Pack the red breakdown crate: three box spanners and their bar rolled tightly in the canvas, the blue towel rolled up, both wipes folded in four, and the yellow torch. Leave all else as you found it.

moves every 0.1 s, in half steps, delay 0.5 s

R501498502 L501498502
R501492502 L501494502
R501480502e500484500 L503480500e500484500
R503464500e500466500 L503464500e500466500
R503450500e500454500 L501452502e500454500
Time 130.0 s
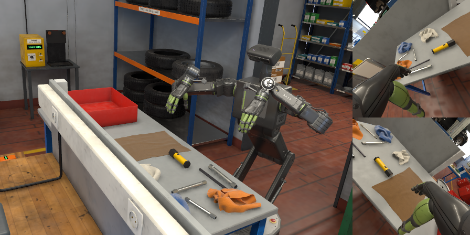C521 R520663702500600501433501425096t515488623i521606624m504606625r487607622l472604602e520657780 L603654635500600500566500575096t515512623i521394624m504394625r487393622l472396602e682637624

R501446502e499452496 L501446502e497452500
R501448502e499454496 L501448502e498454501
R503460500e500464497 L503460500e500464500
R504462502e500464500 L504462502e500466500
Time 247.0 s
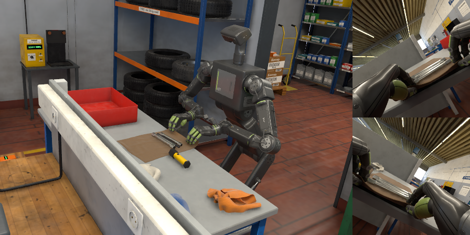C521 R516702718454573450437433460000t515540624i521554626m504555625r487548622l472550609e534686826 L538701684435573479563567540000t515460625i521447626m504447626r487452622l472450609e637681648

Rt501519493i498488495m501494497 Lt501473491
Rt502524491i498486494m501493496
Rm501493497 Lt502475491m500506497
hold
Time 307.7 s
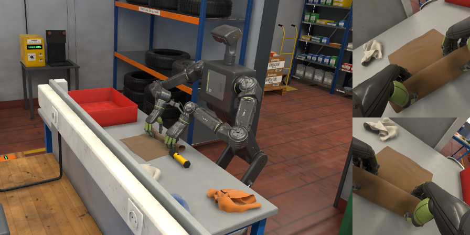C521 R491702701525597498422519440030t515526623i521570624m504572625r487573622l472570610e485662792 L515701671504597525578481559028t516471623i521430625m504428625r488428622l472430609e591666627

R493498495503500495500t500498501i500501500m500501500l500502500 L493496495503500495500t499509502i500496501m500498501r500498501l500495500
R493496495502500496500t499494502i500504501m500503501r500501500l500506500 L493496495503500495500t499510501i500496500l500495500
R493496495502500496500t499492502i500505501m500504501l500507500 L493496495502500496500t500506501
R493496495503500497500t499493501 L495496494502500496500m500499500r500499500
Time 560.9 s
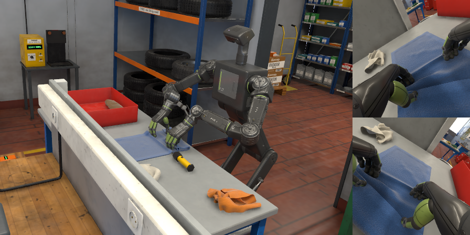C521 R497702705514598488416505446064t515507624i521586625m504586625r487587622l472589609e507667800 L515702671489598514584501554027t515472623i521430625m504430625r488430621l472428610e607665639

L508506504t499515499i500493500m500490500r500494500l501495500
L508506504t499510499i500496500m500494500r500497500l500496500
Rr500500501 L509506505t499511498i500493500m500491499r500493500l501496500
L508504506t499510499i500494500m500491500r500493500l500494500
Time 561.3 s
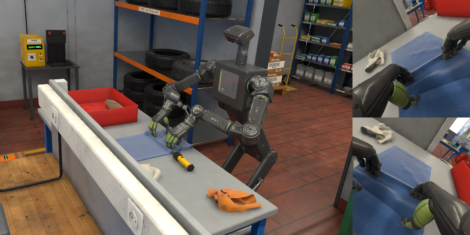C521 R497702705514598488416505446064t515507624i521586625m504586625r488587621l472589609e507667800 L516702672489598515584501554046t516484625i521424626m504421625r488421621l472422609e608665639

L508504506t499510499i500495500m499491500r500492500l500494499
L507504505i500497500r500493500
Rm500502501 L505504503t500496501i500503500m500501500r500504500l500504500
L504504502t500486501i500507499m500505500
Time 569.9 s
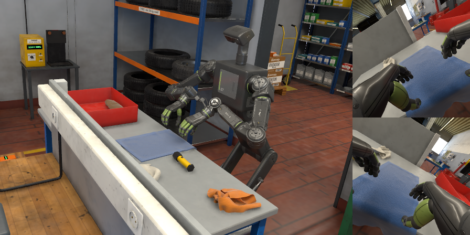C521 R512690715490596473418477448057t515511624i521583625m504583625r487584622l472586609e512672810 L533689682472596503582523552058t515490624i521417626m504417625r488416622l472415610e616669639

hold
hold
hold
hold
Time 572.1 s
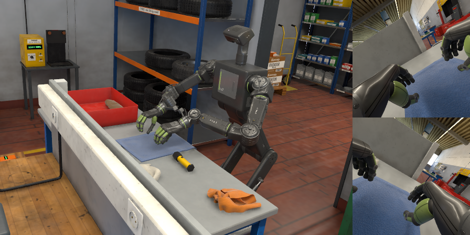C521 R474693686474589463424457451029t515524624i521567625m504569625r487567622l472570609e508669793 L496692655455589492577543548029t515476624i521433626m504432625r488433622l472427610e607665639

R487526490t499504500 L487526490498500504500t499496500
R492524496t500504499i500497499m500499499 L493524495t500496499i500503499m500502499
R496520498t500502500i501500500m499500500 L497520500t500498500i500500499m500501500
R490512498498500501500t500501500i500501500 L489510496e487496506
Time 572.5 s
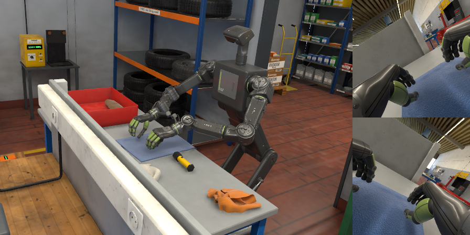C521 R464697679470586460426452453019t515528624i521562625m504563625r487562622l472564609e508669786 L486696647451586489574548547019t516472624i521438626m504438625r488438622l472433610e603667642

R482508494i500501500m500501500 L480506491i500499500m500499500
R475506492t499496501 L474506487500500500500
R474504490500502503500t498495502 L473506489498500501500t499504502
R474504490t498494502 L474504487t499506502
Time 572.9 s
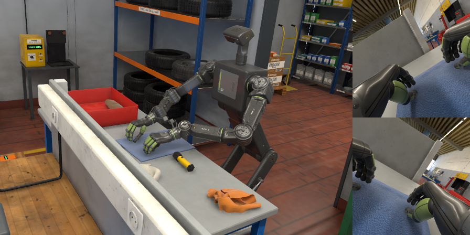C521 R461702676468585459427450453011t515534624i521559625m504560625r487561622l473562609e510671783 L483701645449585488573550546010t515466624i521441625m504440625r488439622l472437610e601669645

R475504492t498493502 L473504489t499507502
R475504492500500500500 L474506487t499508501
R475506492t498492502 L474506490498500501500t499509501
R474506493500500503500 L474506487t499509502
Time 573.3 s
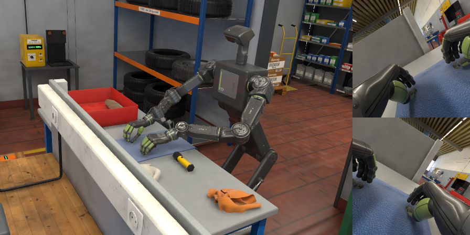C521 R457703675467585458428449454008t516537623i521560625m504561625r487561622l473562609e511670780 L479702643448585488573551546008t516463623i521440625m504440625r488439622l472437610e597668646

R475506492t498492502 L474506487
R475508492t498492502 L474506487498498501500t499509502
R474508493 L474508487
R472508491t497491501 L474508487498500501500t499508502
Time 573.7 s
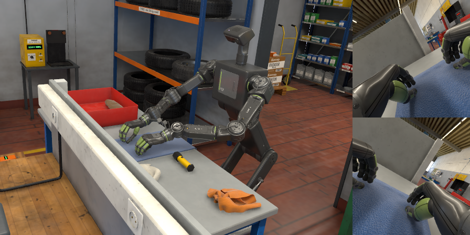C521 R452702672466584457428448454009t516536624i521560625m504561625r487561622l473562609e510669776 L473702641448584487572552546009t515464624i521440625m504439625r488439622l472437610e592667649

R472510491500502503500t497491501 L474508487
R474510493 L474508487t499508502
R475510495 L474510487t499509502
R474510493500500500500 L474508487498498501500
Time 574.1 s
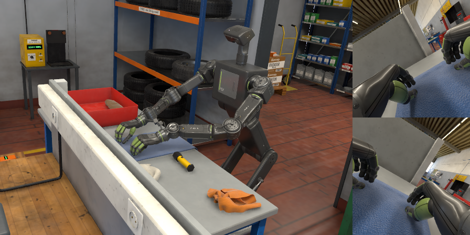C521 R446702670465583457429447454010t516535624i521560625m504561625r487561622l473562609e510667772 L467701638446583486571553546011t515465624i521440625m504439625r488439622l472437610e587665652

R475510495t497491502 L477508488
R485510497501500502500 L485510491
Rt497490502 Lt498509501
Rt498490502
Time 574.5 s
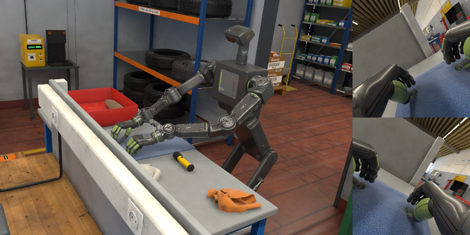C521 R441702668464583456429446455011t515534624i521560625m504561625r487561622l473562609e511664766 L461701636446583486571554545011t515466624i521440625m504439625r488439622l472437610e581663656

hold
Rt498489502
Lt498510502
hold
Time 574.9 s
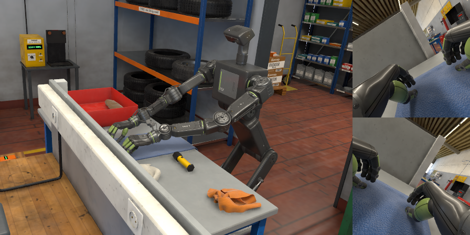C521 R437702666464582456430445455011t515535624i521560625m504561625r487561622l473562609e511661761 L457701634445582486571555545011t515466625i521440625m504439625r488439622l472437610e574660661

hold
R498510504
Rt498488502
hold
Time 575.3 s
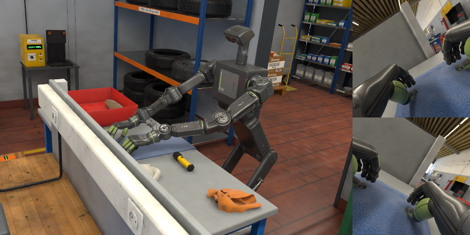C521 R437702666464582456430445455011t515534624i521560625m504561625r487561622l473562609e511661761 L457701634445582486571555545012t515466624i521440625m504439625r488439622l472437610e574660661

R499500506t498485502i500503500m500502500r500502500l500503500 L504498499t498513502i500497500m500498500r500498500l500498500
R503482507502502499500e484492521 L508480501t498514502e511490476
R513468513t499483502i500505501m500504501r500505500l500505500 L516468507500500497500t498516501i500495500m500496500r500495500l500496500e522490464
R529464520502500496500t499487501 L530464517502500496500e532496461
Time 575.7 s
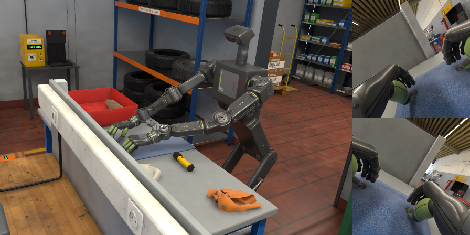C521 R437702666464582456430445455011t515534624i521560625m504561625r487561622l473562609e511661761 L457701634445582486570555545012t515466624i521440625m504439625r488439622l472437610e574660661

R543466527502500496500t501496499i500505500m500505500r500505500l500505500 L543466527503500497500t501502499i500495500m500495500r500495500l500495500
R551470534503500497500t501506499 L552470532503500497500t502494499
R555478535502500496500t502506499i500505500m500506500r500505500l500505500 L556478534502500496500t502495499i500495500m500494500r500495500l500494500
R560482539502500496500t501505499m500504500 L562484538503500495500
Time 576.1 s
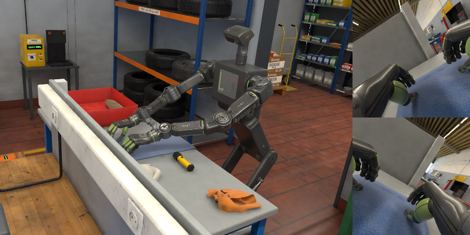C521 R437700666464583457429446455023t514524626i521562625m504562625r487562622l473565609e510660763 L458699634446583486571554545023t514475626i521438625m504438625r488438622l472435610e576659659

R564486541503500495500t501499499i500505500m500506500r500506500l500505500 L564486541503502495500t501502499i500495500m500494500r500494500l500494500e544506472
R564486541i500504500 L565486542502502496500t500503500e543502473
R565484542502498496500t500495500i500506500m500505500r500506500l500506500e497502547 L567486541502500496500t500505500i500494500m500495500r500494500l501495500
R565486542503500495500t500496500e497500544 L567486541503500495500
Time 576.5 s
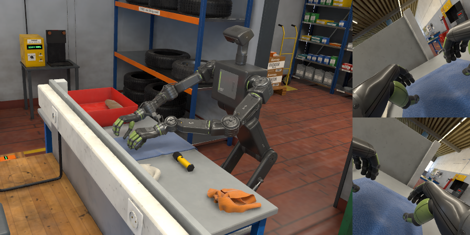C521 R446694673466584458428448454032t514520625i521567625m504567625r487568622l473570609e506662775 L467692640448584487572552546031t514479625i521433625m504433625r488432622l472430610e585660650

R567486541503500495500t500494500i500506500m500505500r500505500l500506500e500502538 L564484541503500495500t500506500i500494500m500495500r500495500l500495500
R566486539503500495500 L564486541503500495500
R564486541t500494500i500505500m500506500r500505500l500505500 L564488541t500506500i500495500m500494500r500495500l500494500
R564490541502500496500 L567490541503500497500m500496500
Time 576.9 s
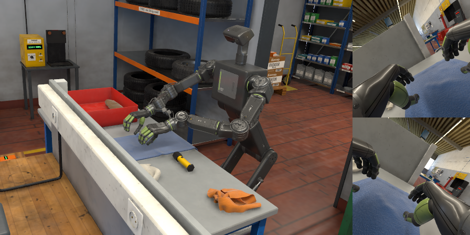C521 R460691681469586460426451453037t515521624i521573625m504574625r487574622l473575610e505665787 L481690649451586488574549547038t515479624i521427625m504426625r488426622l472424610e595662643

R565494542t500494500i500505500m500506500r500506500l500505500e505504532 L568492543505500496500t500505500i500495500m500495500r500494500l500495499
R565498542503500497500t500496500 L565498542502500496500t500504500e528504493
R568504543t500495500i500506500m500505500r500506500l500503500 L567504544t500506500i500494500m500495500r500494500l500497500e527508496
R569510544l500503499 L569508544e531514500
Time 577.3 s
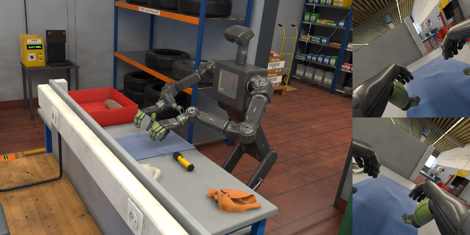C521 R475688690472588461425455452049t515515624i521579625m504579625r487579622l473582610e506665796 L495687658453588490575545548049t515485624i521421625m504421625r488421622l472419610e604663640

R571514546t500494500i500506500m500505500r500505500l500505499 L569512544t500506500i500494500m500494500r500495500l501498500e534518503
R571512543t500496500 L569514544l500496499e533520506
R568518543t500494500i500505500m500506500r500505500l500505498 L568518543t500505500i500495500m500494500r500495500l500494498e533522509
R563520539498500501500m500504500 L563520539500500500500e532522510
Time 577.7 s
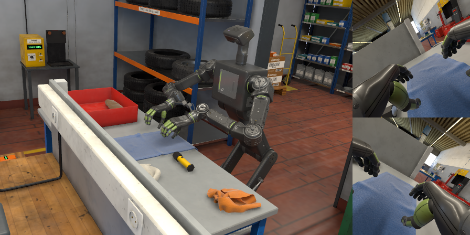C521 R489687700473589463424457452060t515509624i521584625m504585625r487585622l473587610e507667804 L510686667455589492576543549060t515490624i521416625m504416625r488415622l472413609e611665638

R553524534497500503500t500495500i500505500m500505500r500505500l499505498 L553522534498500504500t500505500i500495500m500495500r500495499l500495498e531522513
R544528529498500504500i500503500l499505498 L545528530497500505500e531522513
R536532522497500505500t500496500i500504500m500504500r500504500l499506497 L535534523497500505500t500505500i500496500m500496500r500496500l500496498
R525538515495500509500 L527538517495500507500r500497500l500498499
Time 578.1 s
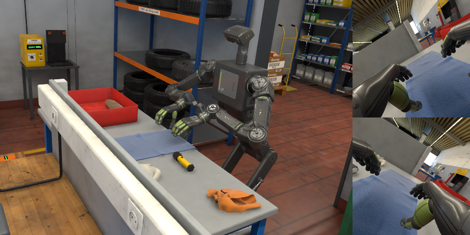C521 R505690709474589463424457452071t515504625i521590626m504590625r487590622l473591608e511671810 L525689677455589492576543549072t515496624i521410625m504410625r488410622l472409609e618669639

R519542510493500511500t500496500i500504500m500504500r500504500l500505498 L520540512494500508500t500504500i500496500m500496500r500496500l500497499
R515542509493500511500 L515542509493500511500
R511532507496498508500 L509534508495500509500
R505516503
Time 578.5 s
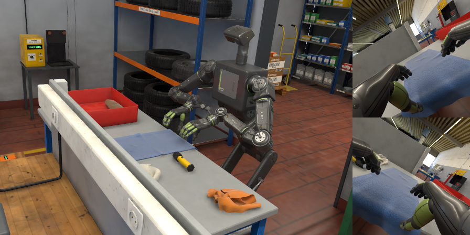C521 R515696716471588461425454453081t515499624i521595626m504595625r487596622l472594607e517675816 L536695684453587490575546548082t515502624i521405625m504405625r488405621l472404606e625674641

R501502502
hold
hold
hold
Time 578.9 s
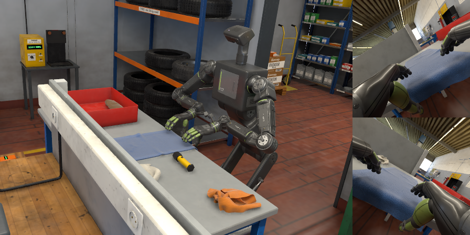C521 R519705719465583457429447455090t515494624i521600626m504599625r487600622l473598606e524679821 L540704686447584486571553546091t514506624i521400625m504401625r488400621l472401605e632678645

R496508498494502508500t500498500i500502500m500503500r500503500l500503499 L496508495495500509500t501502500i500498500m500498500r500497500l500498499
R491516495488502517500t500499500i500501500m500501500r500501499l500502499 L491518492490500516500t501500500i500499500m500499500r500499500l500499500
R491516492490500516500 L489518493490500516500
R490510490492498512500t500502500i500498500m500501500r500498500l500499501 L488510494491500515500t500498500i500502500r500503500l500502501e497502503
R488506492493500511500t500506501i500498500m500499500 L488506494493500511500t500495501i500504501m500502500r500502500
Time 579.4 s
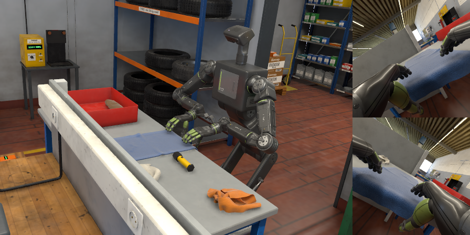C521 R519706719465583457429446454090t515494624i521600626m504599625r487600622l473599605e524680822 L540705686446583486571554545091t514506624i521400625m504401625r487400621l472401605e633679646

R488504492493500511500t500503500i500496500m500496500r500497500l500497502 L487502493494500508500t500497500i500504500m500504500r500503500l500501501
R488502492495500509500t500505501i500498500m500498500 L488502492494500508500t500494501i500504501m500502500
R488500492497500505500t500502500i500497500m500496500r500496500 L488500492t500498499i500503499m500505500r500504500l500502501
R491492495504500492500t500501500i499500500m500499500r500495500l500497502 L493494495505500493500t500497500i500501500m500502500r500506500l500504502
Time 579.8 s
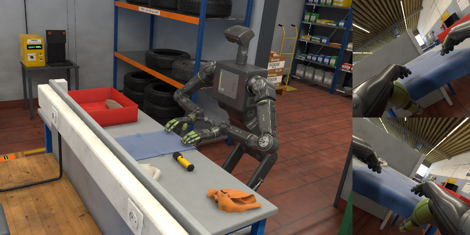C521 R517709718457577453434438458093t515493624i521601626m504601625r487601621l472601604e527681822 L538708685439577481566562542093t515507624i521399625m504399625r487399621l472400605e634680647

R496486498512500480500t500507501i500496501m500497500e478486495 L497488497513500481500t500491501i500505501m500504501r500506500
R498486501517500473500t500499500i500499500m500499500r500496500l500497501 L500484500517500473500t500497500i500502500m500502500r500506500l500505502
R500488500519500472500t500506500i500496500m500498500 L500484500517500470500t499503500i500499500m501500500r500497500l500498499
R500486500519500472500t500497499i500502499m500499500 L500486500519500472500i500497499m500499500
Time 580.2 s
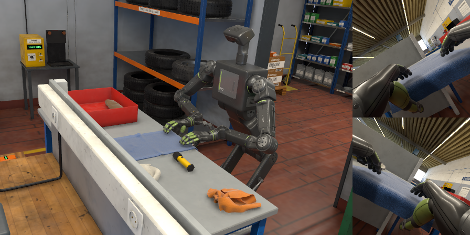C521 R514710715452571449439431461085t515497625i521597626m504598625r487598622l473598606e527682821 L534709683434571477561569539085t515502625i521404626m504402625r488402621l472403606e633681648

R499488498519500472500t500504500i500499500m500498500 L499488498519500472500i500497500m500498500l500495498e475478482
R497490500517500473500t500495499i500503500m500501500r500505500l500504499 L499490498517502473500t500502499r500498500e469476481
R497490497517500473500t500495499i500502500m500502500l500505498 L496490498517500473500t500502500i500498500m500498500r500498500
R499492498517500473500r500505500l500504499 L496492498517500473500
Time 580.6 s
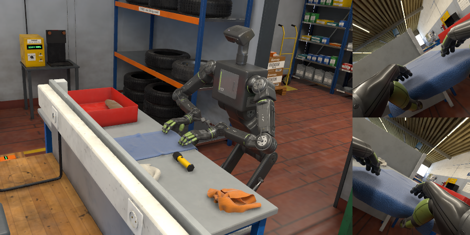C521 R513709715461580454432441457078t515502626i521594626m504596625r487593622l473594607e523680820 L534707682442580483568559544074t516496625i521408626m504406626r488409621l472407608e631679646

R499490498515498475500t500496500i500502500m500502500r500503500l500503499e474476477 L497490500515500475500t500502500i500498500m500498500r500498500l500499499
R496492498517500476500 L499492498514500476500
R496494498515500477500m500501500 L497494497515500477500m500499500
R500498500509500485500m500501500 L499498498509500485500m500499500
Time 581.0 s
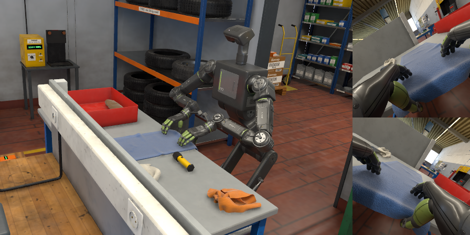C521 R513707715479591466421463450077t515502625i521594626m504595625r487593622l473594607e518676817 L534706682460592495578537550083t515502625i521404626m504405625r488404621l472403606e626675642

hold
hold
R501506502502500499500 L501504502502500499500r500499500
Rr501500500
